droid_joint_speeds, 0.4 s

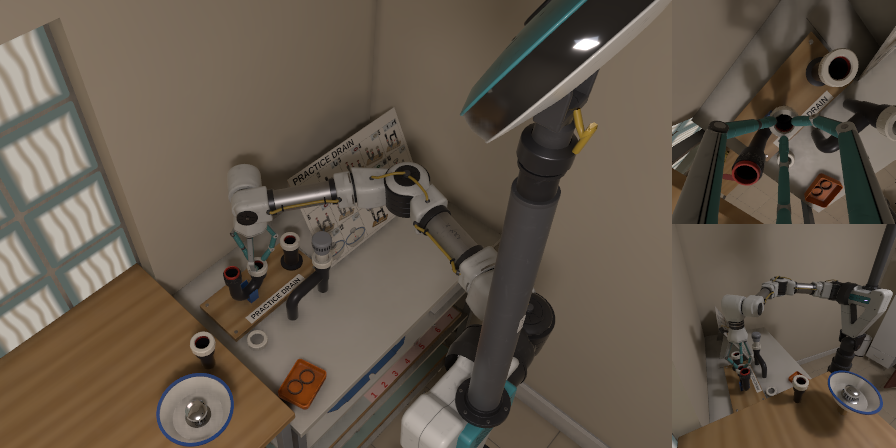R joints 96 21 -98 74 94 -84 -141, 709 -96 141, 0 0 -100, -97 -23 0, 28, tips 0 -20 200, 17 10 199, -18 10 199. Torso joints 311. Base. Camera -142 495 1522, 44 -46 -77, -72 -69 0

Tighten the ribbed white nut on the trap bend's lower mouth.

[-0.05, -0.01, 0.00, -0.02, -0.03, 0.02, -0.04, 0.84, 0.000, 0.000, 0.000, 0.000, 0.000, 0.000, 0.000, 0.000, 0.000, 0.000, 0.000, 0.000, 0.000]
